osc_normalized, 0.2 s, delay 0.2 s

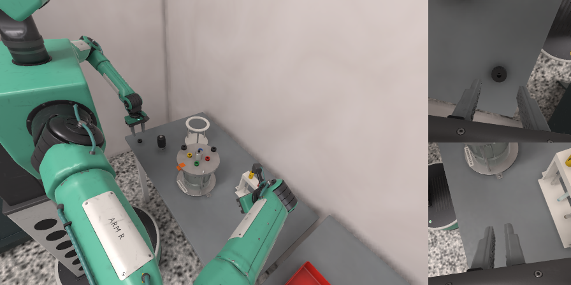R 489 -435 274, 4 50 -86, 100 -8 0, 13. L 339 300 85, 0 -1 -100, -98 -18 0, 48. Base. Camera 132 -666 895, 47 57 -67, 83 -54 12

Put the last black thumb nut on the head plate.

[0.000, 0.000, 0.000, 0.000, 0.000, 0.000, 0.76, -0.002, 0.003, -0.054, -0.001, 0.002, 0.041, 0.12, 0.000, 0.000, 0.000]
